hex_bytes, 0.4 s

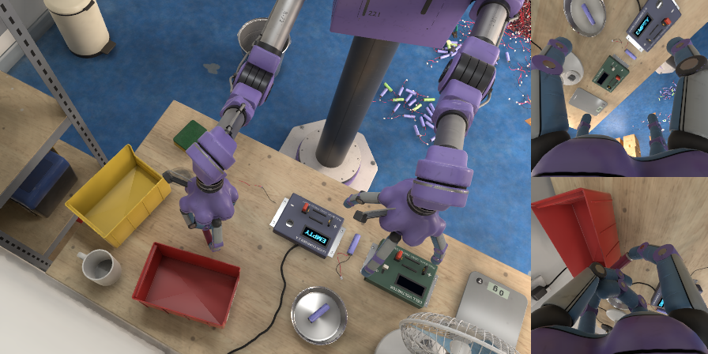R -90 1092 331, -7 95 -31, 93 17 32, 0, tips 0 18 153, 39 -2 180, 0 -24 110, -41 0 181. L 325 936 290, 0 100 0, -82 0 57, 195, tips 0 110 179, 110 0 179, 0 -110 179, -110 0 179. Camera 1261, 5 91 40, 100 -5 0

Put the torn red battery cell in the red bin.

4BD54391C8D372052DFFF800800800800800800800800800800800800800801800800800800000800800800800800800800800800800800800
